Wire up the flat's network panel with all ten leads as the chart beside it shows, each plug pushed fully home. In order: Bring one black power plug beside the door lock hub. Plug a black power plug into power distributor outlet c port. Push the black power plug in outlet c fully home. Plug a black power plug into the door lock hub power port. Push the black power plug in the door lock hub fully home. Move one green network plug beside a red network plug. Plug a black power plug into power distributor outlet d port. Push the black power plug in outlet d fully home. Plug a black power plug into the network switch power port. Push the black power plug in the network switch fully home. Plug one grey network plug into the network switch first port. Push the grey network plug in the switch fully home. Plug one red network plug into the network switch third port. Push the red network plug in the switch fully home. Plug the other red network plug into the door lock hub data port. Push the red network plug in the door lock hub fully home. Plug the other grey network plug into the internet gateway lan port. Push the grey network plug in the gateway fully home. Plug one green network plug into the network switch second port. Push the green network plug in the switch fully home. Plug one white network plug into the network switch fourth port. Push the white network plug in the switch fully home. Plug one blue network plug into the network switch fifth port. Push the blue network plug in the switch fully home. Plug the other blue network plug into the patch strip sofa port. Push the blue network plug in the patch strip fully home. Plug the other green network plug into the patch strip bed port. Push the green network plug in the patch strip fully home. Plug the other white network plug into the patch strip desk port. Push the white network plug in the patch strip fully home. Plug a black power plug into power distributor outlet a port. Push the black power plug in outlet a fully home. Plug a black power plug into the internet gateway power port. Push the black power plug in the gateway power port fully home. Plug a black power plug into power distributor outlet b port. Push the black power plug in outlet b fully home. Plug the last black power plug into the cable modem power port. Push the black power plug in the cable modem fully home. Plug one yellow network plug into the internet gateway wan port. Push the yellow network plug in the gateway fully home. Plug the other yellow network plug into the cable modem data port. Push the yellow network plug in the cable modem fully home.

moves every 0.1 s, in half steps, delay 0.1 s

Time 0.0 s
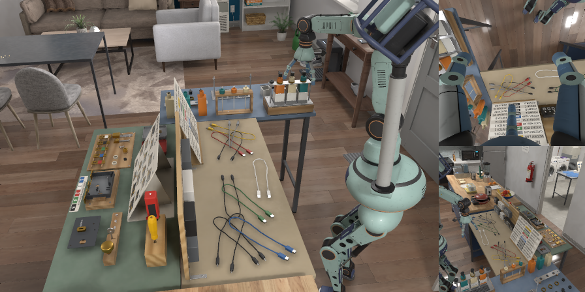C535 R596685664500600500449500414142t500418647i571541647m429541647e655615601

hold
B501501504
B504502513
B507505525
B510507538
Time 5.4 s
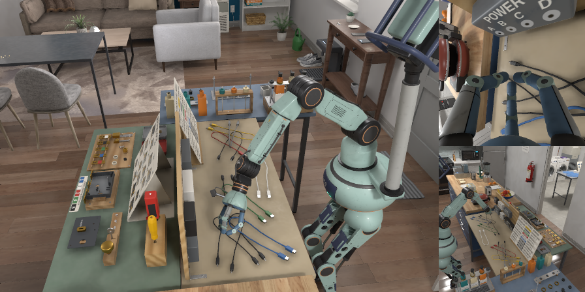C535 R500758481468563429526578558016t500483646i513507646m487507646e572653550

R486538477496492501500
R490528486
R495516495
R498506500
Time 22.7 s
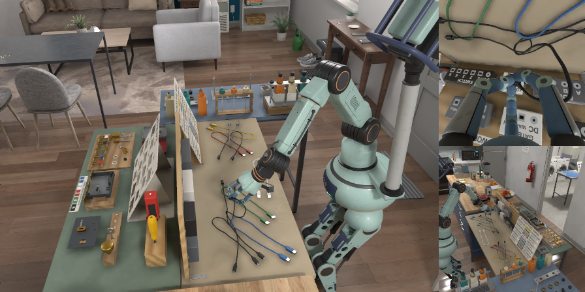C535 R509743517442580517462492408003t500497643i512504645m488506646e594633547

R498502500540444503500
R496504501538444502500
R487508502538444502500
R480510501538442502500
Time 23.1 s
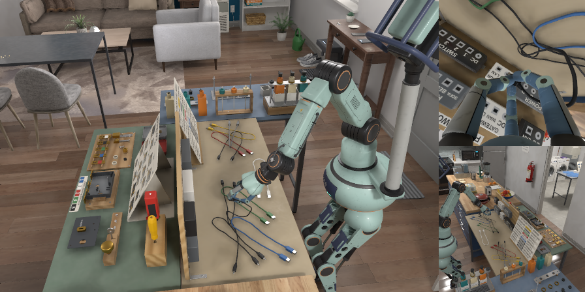C535 R508743517433574512509525404003t500497643i512504645m488506646e594633547

R472514499540442503500
R467518502540442503500
R463520502540444503500
R459520501542444503500
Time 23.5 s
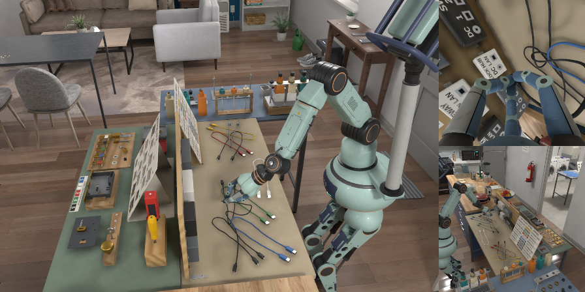C535 R503746517429570505543548424003t500497643i511504645m488506646e591635548

R457522501542444505500
R455522502541444507500
R457522501541446507500
R461522501543448507500
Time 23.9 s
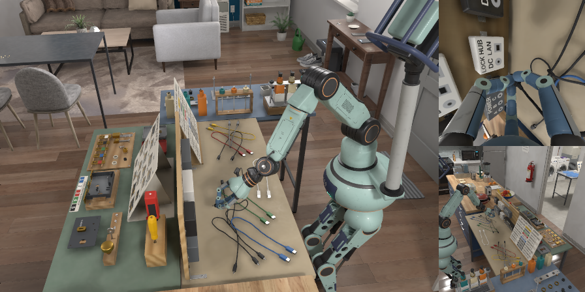C535 R493751517427568496565568467003t500497643i511504645m488506646e584640549

R464518500529466507500
R467516501511486504500
R476512500502496502500
R482508499500500502500
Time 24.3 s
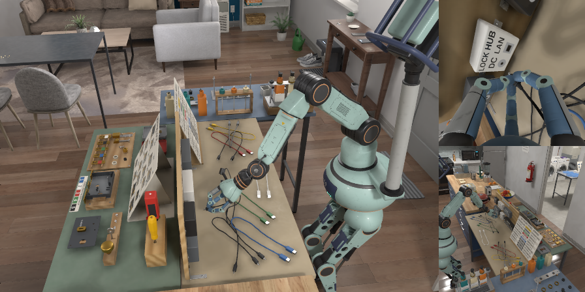C535 R484756517426567491567574501003t500497643i511504645m488506646e578646549

R492504501
hold
R500500500500500502500
hold
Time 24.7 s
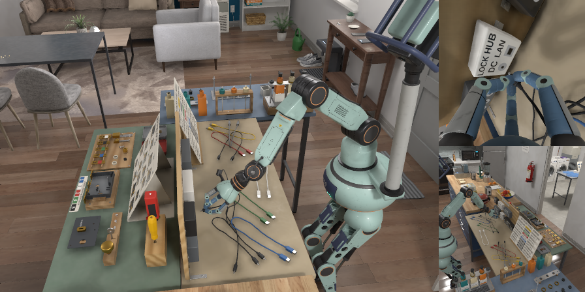C535 R483757517426566491566575501003t500497643i511504645m488506646e577647549

hold
hold
R498502500499504508500
R494504497499508516500
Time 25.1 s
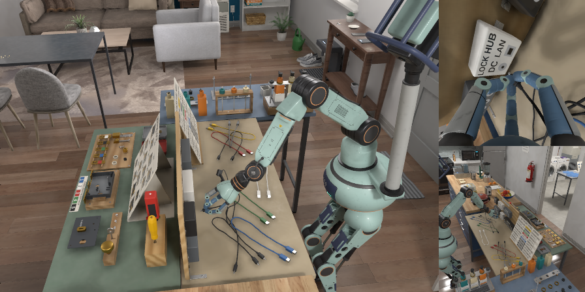C535 R483757517425566491566575501003t500497643i511504645m488506646e577647549

R495504495499508520500
R494502497497508520500
R490500498498504512500
R486500498
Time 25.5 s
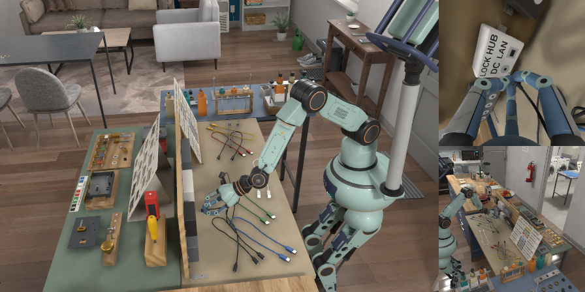C535 R481757516417555495555583496003t500497643i511504645m488506646e576651546

R486502500
R490500500
R492500499
R492500499t500507497m518492490
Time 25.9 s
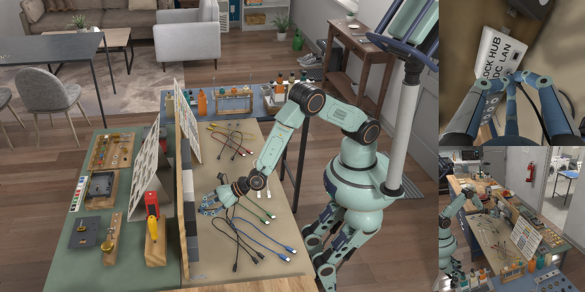C535 R478757516416554495554584496000t500499642i511502644m489504645e574653545

R490500498t500505498m515495492
R490500498i484494491
R488500500
R490500500
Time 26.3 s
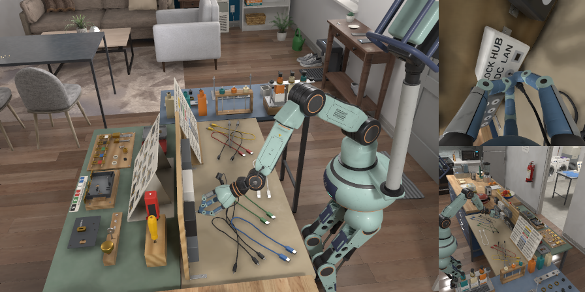C535 R477757516416554495554584496000t500501642i511504645m490501644e574653545

hold
Rt500495505i499501502m502504502
Ri498501502
Rt500495504i497500501m504503501
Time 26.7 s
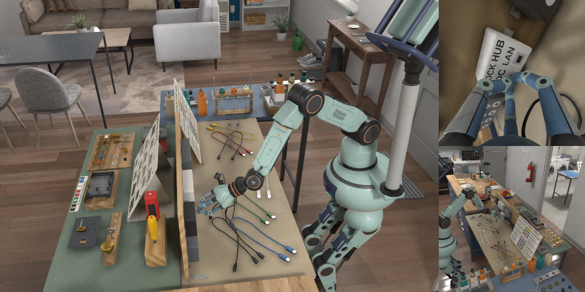C535 R476757516416554495554584496000t500501642i511504645m489501645e574654545

Ri494498499m507501500
Ri493498499
Ri493498499m508499499
Rt500499500i494499497m507500497
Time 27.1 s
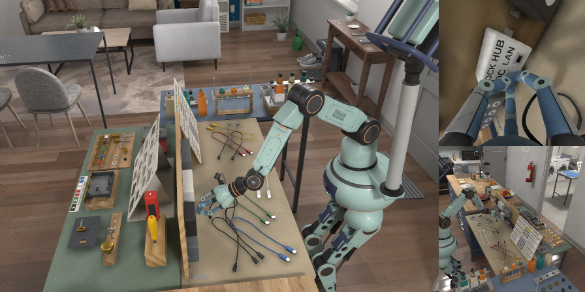C535 R476757516416554495554584496001t500499645i511504648m488503648e574654545

Rt500501500i492497496m509499496
Rm509499496
Rt500501500
Ri492498496
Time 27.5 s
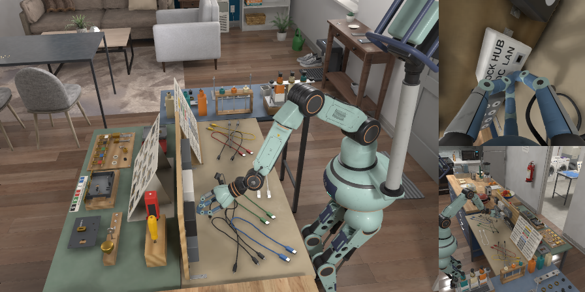C535 R476757516416554495554584496000t500499645i510504648m489502648e574654545

Rt500505497i487495493m514496493
Rt500511494i480491488m521492488
Rt500512493i479490486m523491486
Rm522491486
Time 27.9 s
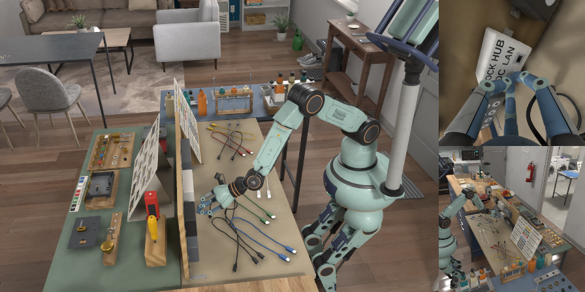C535 R476757516416554495554584496000t500501645i509504648m490502648e574654545

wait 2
R506500501t500504497i485492490m517494490
R514502500t500493500i495498495m506500495
Rt500484502i503503499m497505499
R506500499t500484502i504504499m496506499
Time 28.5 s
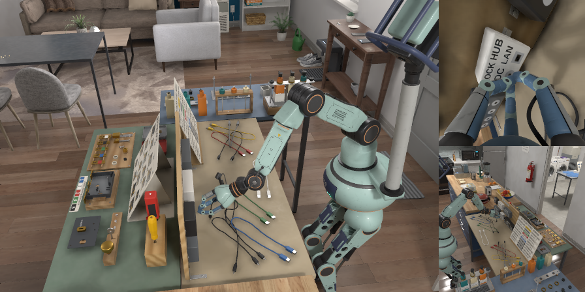C535 R477757516416554495554584496000t500499644i510504647m490502647e574653545

R522496504500492500500
R541494507500484502500
R534494506500486502500
hold
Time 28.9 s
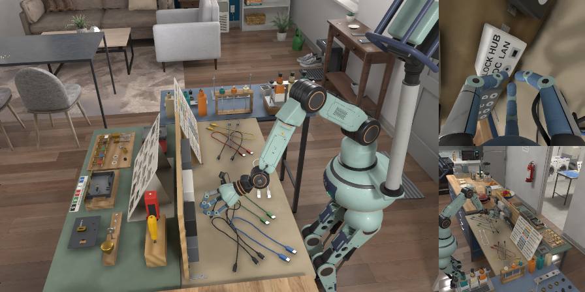C535 R484756517416553489553584500016t500484646i513508646m486508646e576649547

hold
hold
hold
hold
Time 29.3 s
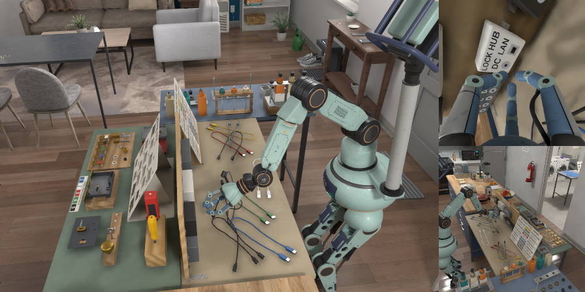C535 R484756516416553488554584500016t500484646i514508646m486508646e576649548

Rt500498500i502501500m498501500
hold
R504498501t500496500i505503500m496503500
R512492502
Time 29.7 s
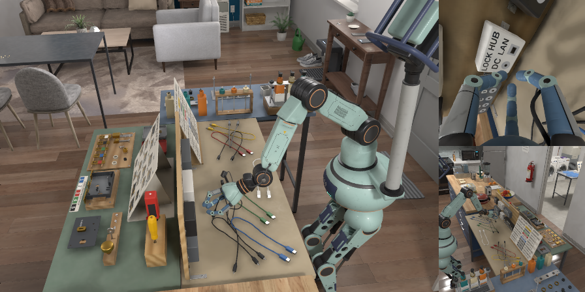C535 R484756517416553488554584500020t500482646i515509646m485509646e576649548

R522486504
R532480505
R538476504
R538476504
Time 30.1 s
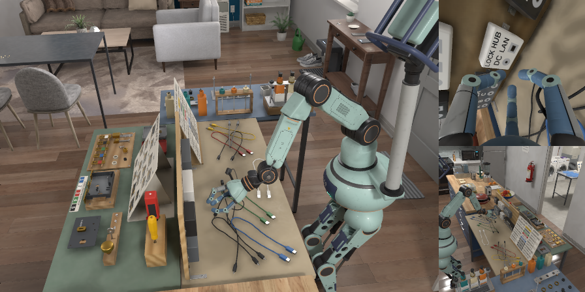C535 R490752517416553488553585500027t500479646i519511646m482511646e579645548

R532480505
R524484504
R516490503
hold
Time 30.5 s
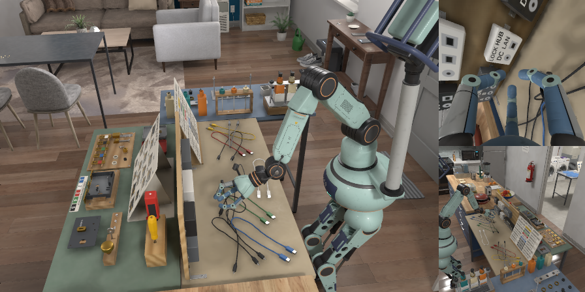C535 R496748518416553488553585500027t500479646i519511646m482511646e584640550

hold
hold
hold
R502488498
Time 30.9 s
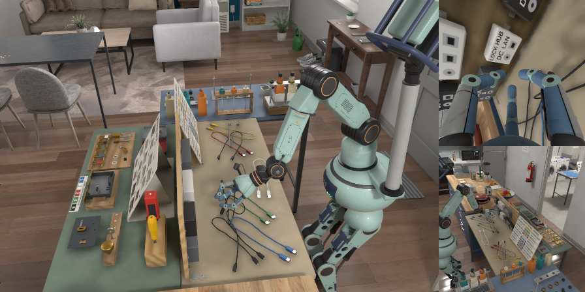C535 R497748519416553488554584500027t500479646i519511646m482511646e585639550

R505472497500500502500
R512458490504494503500
R520450479510488500500
R525458460521480494500
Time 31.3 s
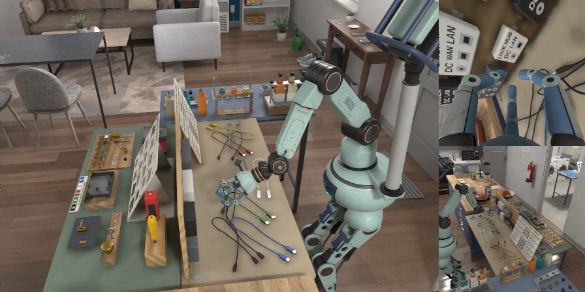C535 R499741517416553486553585504027t500479646i519511646m482511646e588636551

R528470444530472489500
R523490437533466485500
R516504440529462485500
R514512444525458484500
